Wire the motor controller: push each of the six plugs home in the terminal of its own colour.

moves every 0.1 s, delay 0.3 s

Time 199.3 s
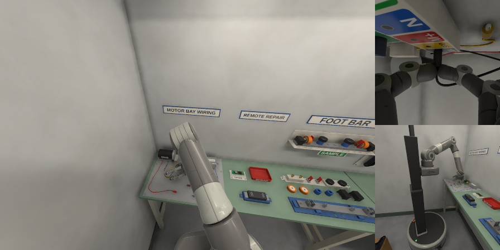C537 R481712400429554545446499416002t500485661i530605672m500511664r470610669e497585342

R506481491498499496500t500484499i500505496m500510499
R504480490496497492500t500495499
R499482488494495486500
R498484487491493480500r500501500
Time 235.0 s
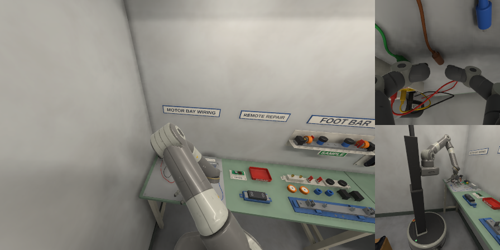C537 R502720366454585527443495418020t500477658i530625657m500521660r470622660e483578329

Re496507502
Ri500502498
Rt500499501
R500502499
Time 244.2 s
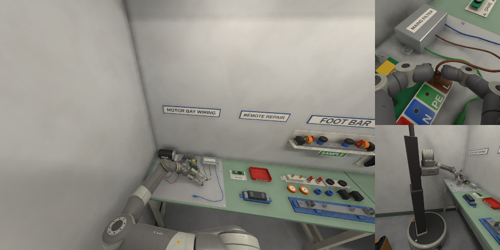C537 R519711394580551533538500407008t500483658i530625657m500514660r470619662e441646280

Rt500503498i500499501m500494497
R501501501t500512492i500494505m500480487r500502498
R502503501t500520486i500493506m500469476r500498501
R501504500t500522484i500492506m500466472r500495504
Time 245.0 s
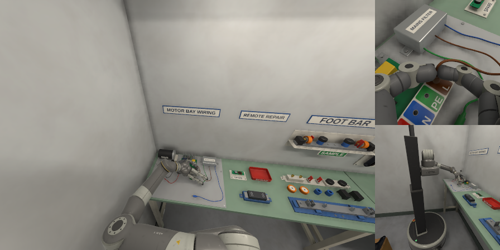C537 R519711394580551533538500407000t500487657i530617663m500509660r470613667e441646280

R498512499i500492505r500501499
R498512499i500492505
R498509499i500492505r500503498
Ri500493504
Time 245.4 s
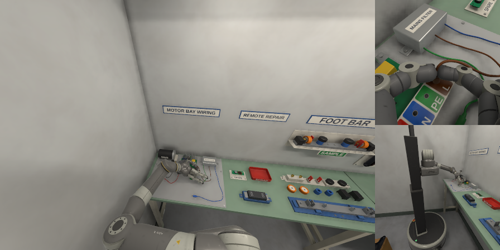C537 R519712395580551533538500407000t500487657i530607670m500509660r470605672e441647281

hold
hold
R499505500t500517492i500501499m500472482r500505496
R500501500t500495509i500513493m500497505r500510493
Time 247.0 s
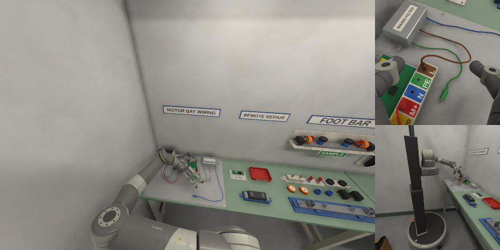C537 R513698384574566514520499402100t500438676i530625657m500561678r470625657e439627282

R493510477494516514500
R495517483495512511500
R497520489497507507500
R499519495
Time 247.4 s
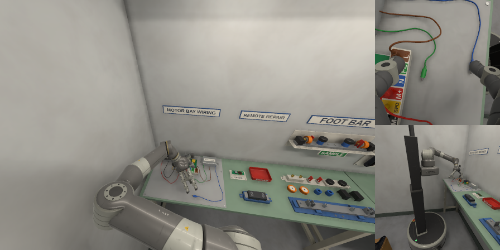C537 R508698372555582489494490401100t500438676i530625657m500561678r470625657e444606291

R500512498
hold
R500500500
hold
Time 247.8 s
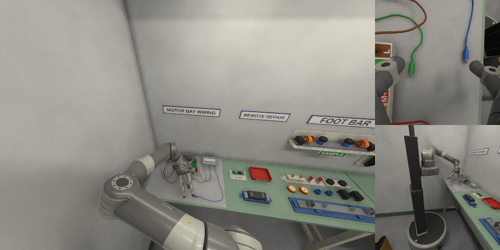C537 R507706368548586481486486402100t500438676i530625657m500561678r470625657e446604296

R500501500
R500507500
R500513500
R500518500499500499500
R500519500
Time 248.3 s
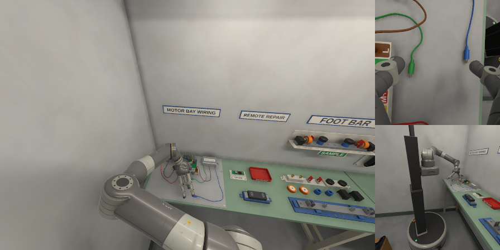C537 R507706368547586481486486402100t500438676i530625657m500561678r470625657e446604296

R500517500500500500500
R500513500
R500507499
R499503498
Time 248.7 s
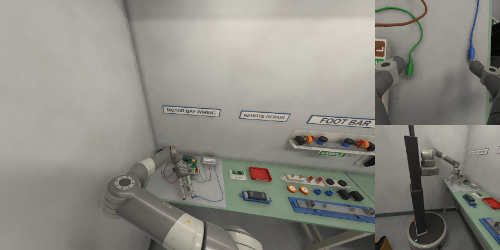C537 R507713368548585480486485402100t500438676i530625657m500561678r470625657e446609298

R499501493
R499500488
R498500486
R498500487
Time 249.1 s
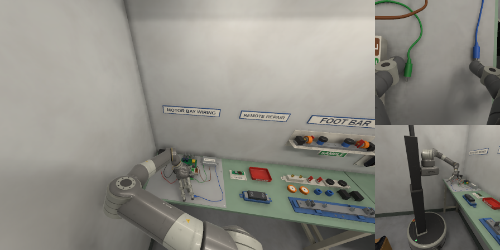C537 R507717368548586481486486402100t500438676i530625657m500561678r470625657e446611298

R498500487
R498500487
R499500487
R499500487
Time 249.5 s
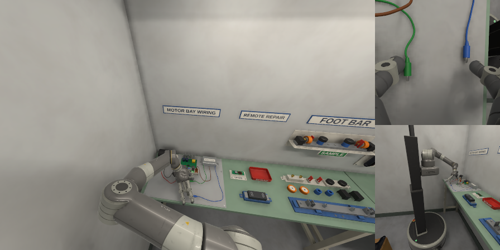C537 R506717362548586481486486402100t500438676i530625657m500561678r470625657e444610294

R498500487
R498499488
R500497493
R500495499
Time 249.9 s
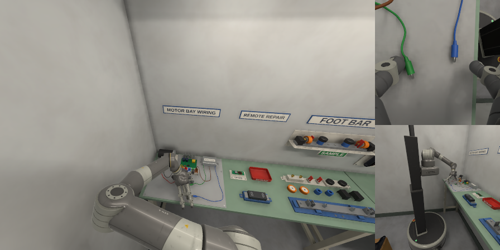C537 R505717356548586481486486402100t500438676i530625657m500561678r470625657e443608289

R500490501
R500487501
R500491500
Re499502498
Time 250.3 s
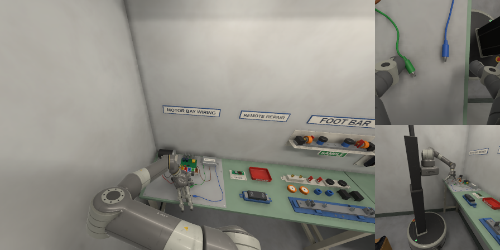C537 R505716353548586481486486402100t500438676i530625657m500561678r470625657e442606287

hold
hold
R501497503500497506500t500503500m500495500
R503494505499495513500t500511500m500488500
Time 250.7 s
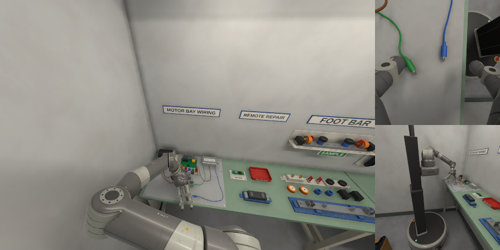C537 R505712353548586481486486402100t500438676i530625657m500561678r470625657e442605286

R504494507498494517500m500488500
R503497508498493518500t500509500m500488496
R502499508499493519500t500506500m500488489
R502499507499493520500t500506497m500486483
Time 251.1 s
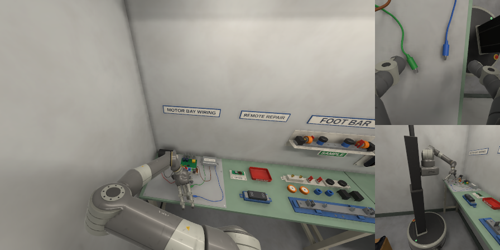C537 R505711355541590482492484402093t500440676i530625657m500556678r470625657e445600288

R504500507498493519500t500510490m500488487
R504501508498493519500t500512485m500489492e528482534
R503502507498493519500t500512485m500490498e530486535
R502502506498493520500t500510490m500489499e532489536
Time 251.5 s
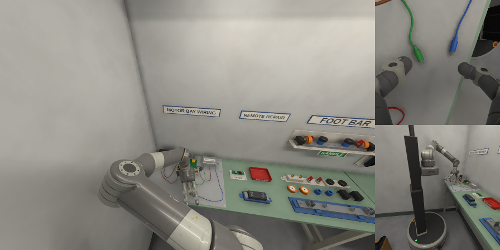C537 R505711358516597483507481402066t500450675i530625657m500539668r470625657e454586300

R503503506498493520500t500507495m500495500
R503505506498493519500t500505499m500495500
R503506506498493519500t500504500
R503507505499493519500t500504501
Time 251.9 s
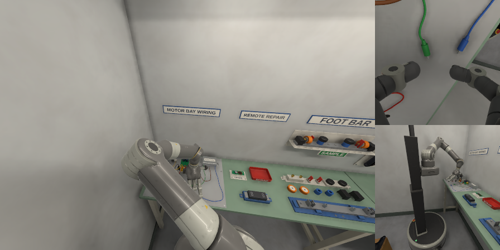C537 R506711361489597480523483404038t500465659i530625657m500526660r470625657e467580315

R503508504499494517500t500504501
R502508502499495514500t500504500m500497499
R501505501499498508500t500509497i500496503m500488494r500497502
Rt500502500i500499500m500499500r500500499
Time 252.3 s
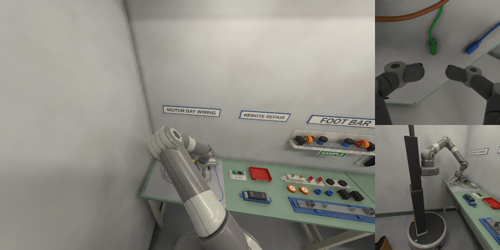C537 R506714363465590475538490408028t500470657i530625657m500521660r470625657e482581331

R500500499500500500500t500507498i500497503m500491496r500497502
Rt500501501i500503498m500506503r500502498
R500501500r500502499
R500508500t500499501m500507503
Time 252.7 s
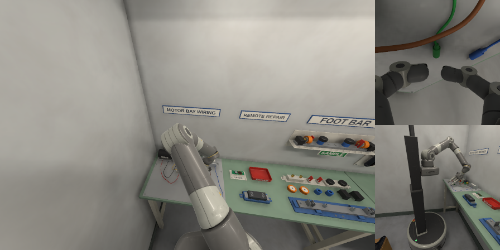C537 R507716364454585472543494410014t500477657i530622659m500514657r470622659e490584338

R500514500
R500515500
R500512500
R500510500
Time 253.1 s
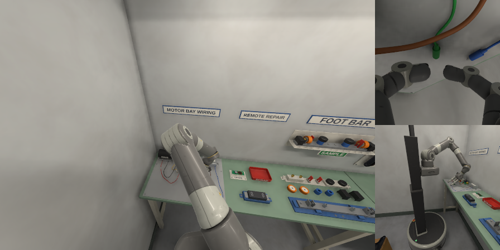C537 R507717364454585472543494410018t500478658i530625657m500519660r470625656e490585338

R500508500
Ri500499501
Ri500499501
hold
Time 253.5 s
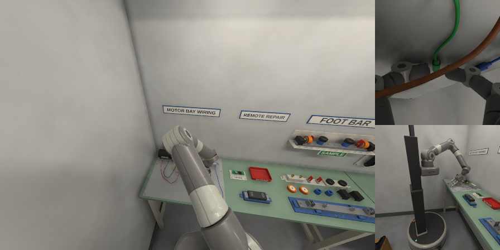C537 R507723364454585472543494410019t500478658i530625657m500520660r470625657e490589341

Rt500499501
Rt500504501m500496500
Rm500495500
Rt500504501m500495500
R500502499t500504501m500495500
Rm500495500
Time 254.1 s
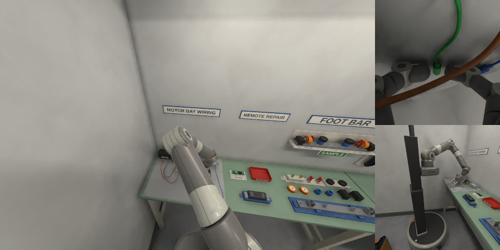C537 R507724364455585472543493410018t500478657i530626656m500520660r470625657e490590341

Rt500503500m500495500
Rt500503500m500499500
Rt500502499i500498502m500495497r500499501
Rt500502499i500496503m500494497r500497502
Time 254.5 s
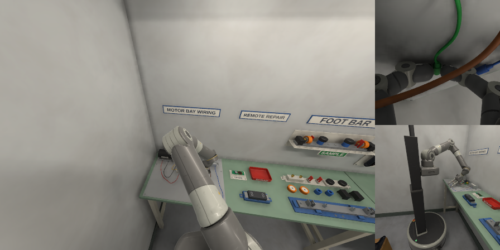C537 R506724364455585472543493410007t500483658i530626656m500513660r470625657e490590341

R500500499i500496504r500497503
R500497500t500503499i500495504m500494497
R500493500t500504498i500493506m500493497r500495504e497496497
R500489500m500492496r500497503
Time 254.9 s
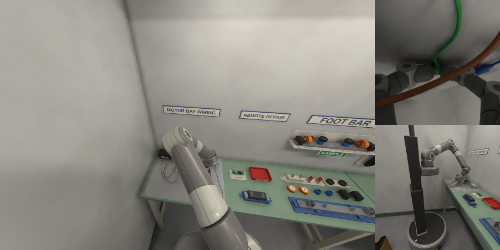C537 R507724364455585472543493410005t500484658i530626656m500512660r470624658e490590341

R500486500t500505498i500494505r500497502
R500486500t500506497i500494504m500491495r500496503
R500491500i500494504m500490495r500495503
R500497500t500507496i500494504m500489494r500493505
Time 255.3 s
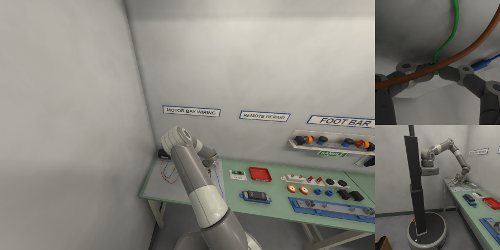C537 R507721364455585472543494410005t500483658i530620661m500511660r470619662e489588340

Ri500493505m500488494r500492505
Rt500508496i500493505m500488493r500492505
R500498500500499499500i500493504m500487492r500492505
R500491501502500496500
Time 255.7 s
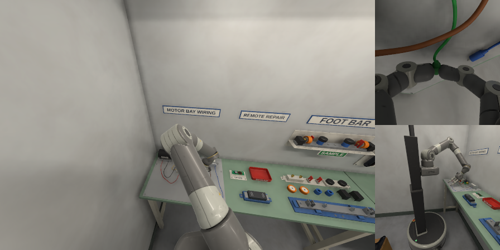C537 R506717364455585472543494410005t500483658i530613666m500511660r470614665e490585338

R499483502505500491500t500509495i500496502m500485492r500495503
R499479504507500484500t500510494i500496502m500484491r500495503
R499479508509500478500i500496502m500484490
R499482511511500475500t500511494m500483490e451494447
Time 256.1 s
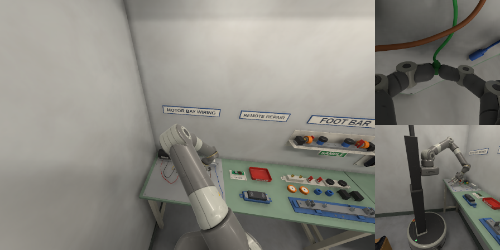C537 R507716364457586473543494410005t500484658i530604672m500511661r470605671e488583336

R499486513512500475500t500512493i500500501m500482489r500500499e450506446
R499489513512501475500i500502499r500502499
R499492514512501474500i500503498m500481488r500504498
R500494515512500474500t500513492i500504498m500480487r500504498
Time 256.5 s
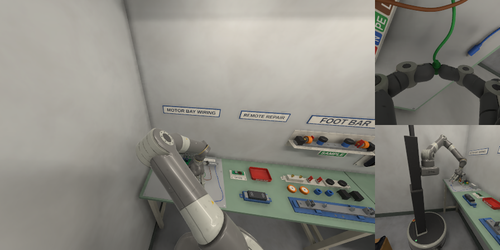C537 R507707368484598485541493409004t500484658i530600673m500511661r470600674e471577318

R499496516512500474500i500504498r500503498
R499497517512500474500m500479486
R500499517512500474500t500514491m500478485
R501502517513500474500
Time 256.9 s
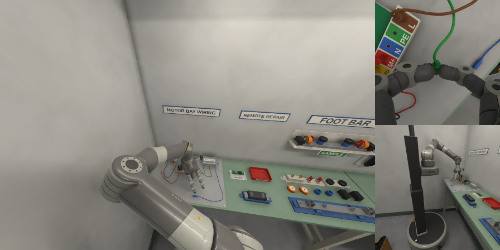C537 R508703374520598503538495408004t500484658i530603672m500511661r470603672e453586297

R501504518513500475500m500477484
R501506519512500476500t500515491i500499500m500476484r500499501
R502509520511500477500
R503512519508500482500t500516490i500498501m500475483
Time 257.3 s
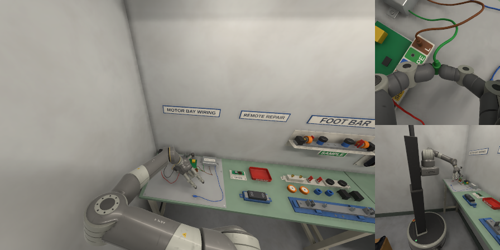C537 R509702382555581518536497407004t500484658i530606671m500511661r470605671e440612281

R503514516506500488500
R503516512t500516489i500496502m500474482r500496502
R502517507t500513492i500492504m500479486r500493503
R501511503t500512492i500492504m500481487r500493504
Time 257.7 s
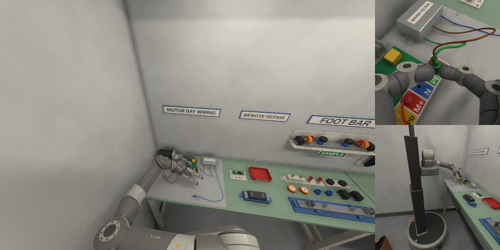C537 R510705391578556529535500406004t500484658i530604671m500511661r470605671e440642277

Rt500511493i500494503m500482489r500493503
hold
R500499500500500500500
hold
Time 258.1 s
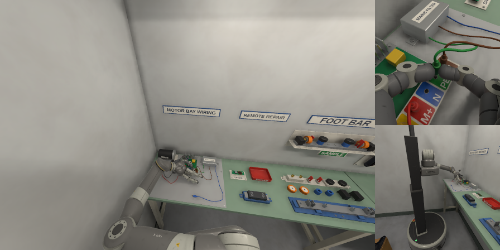C537 R511711394581551530535500406004t500484658i530598675m500511661r470599674e442649279

R500500500
R499502500500500499500
R498505500e501502502
R499506500e500498503
R500506500e500497505
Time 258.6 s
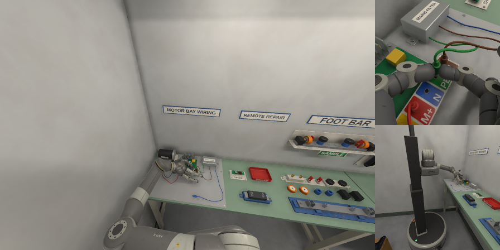C537 R511711394581551530535500406004t500484658i530595676m500511661r470594676e442649279

Re500498503
R500502499
R501502500
R501503501t500514492m500478486
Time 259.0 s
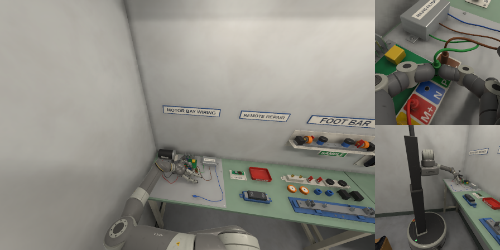C537 R510714394581550530535500406004t500484658i530595676m500511661r470594676e442649280

Rt500516490m500475483
R500503501t500518489m500472480
Rt500520487m500469477
R500503500t500522485m500466474
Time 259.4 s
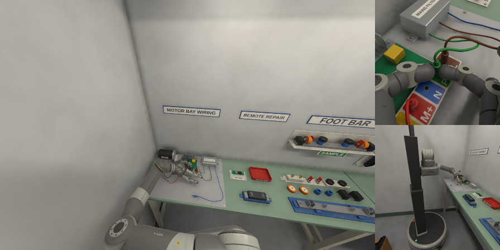C537 R510714394581550530535500406004t500484658i530595676m500511661r470594676e442649280

R500503500t500523484m500465472
R500504500
hold
hold
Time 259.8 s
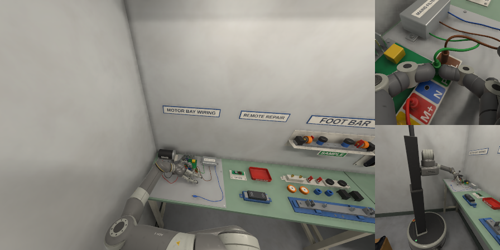C537 R510715394581550530535500406004t500484659i530595676m500512661r470594676e442650280

hold
R500501501r500501500
R500500501t500517488i500507496m500473480r500508496
Rt500504495i500517491m500491492r500520489
R500499500t500495499i500522487m500505498r500522487
R500497500t500494500i500520487m500508499r500521486
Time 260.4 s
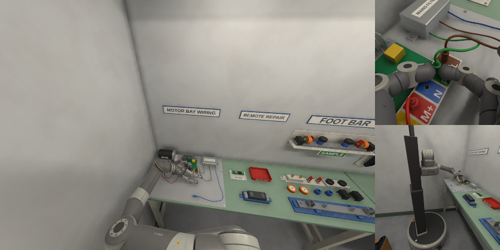C537 R510715394581551530535500406004t500485659i530595676m500512661r470595676e442649280

R501494501t500494500i500514489m500509500r500514489
R504491502i500509493m500506501
R507491503t500498500m500501500
R506494503
